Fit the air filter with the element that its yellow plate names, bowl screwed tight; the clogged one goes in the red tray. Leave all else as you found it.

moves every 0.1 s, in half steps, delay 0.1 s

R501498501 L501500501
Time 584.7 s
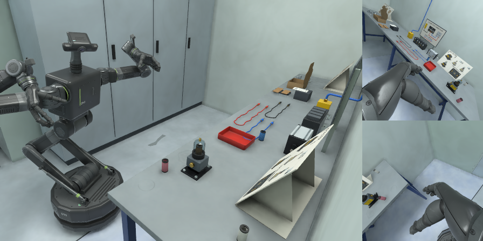C527 R379606457578559519491541409096t515488623i521606624m504606625r487607622l472604602e280611462 L458587586524545414404496471096t515512623i521394624m504394625r487393622l472396602e435616678

hold
Li501500500r500511501l500502501
Li502500500m501500500r500542494l502524507
Lm502500500r502564467l506554496
Lr503553448l507562468
Li501500500r502524454l504539454
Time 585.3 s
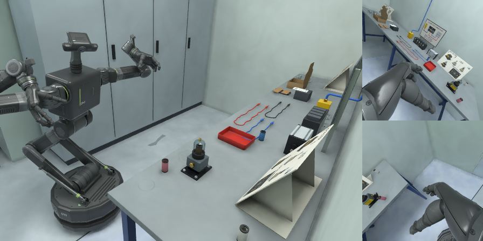C527 R379606457578559519491541409096t515488623i521606624m504606625r487607622l472604602e280611462 L458587586524545414404496471096t515512623i523395624m505394625r488448604l476435606e435616678

Lr501504475l502513462
Ll500499483
Lr500500497
Lr500500498l501500498
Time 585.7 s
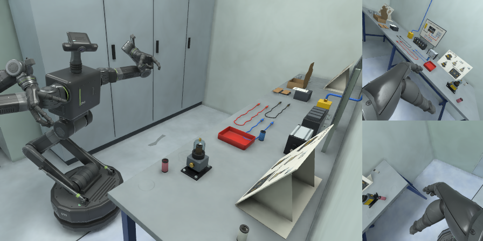C527 R379606457578559519491541409096t515488623i521606624m504606625r487607622l472604602e280611462 L458587586524545414404496471096t515512623i524395624m506394625r490460567l478461561e435616678

Ri501500500r500489501l500498501
Ri502500500m501500500r500458494l502476507
Rm502500500r502436467l506446496
Rm502500500r503448447l507438468
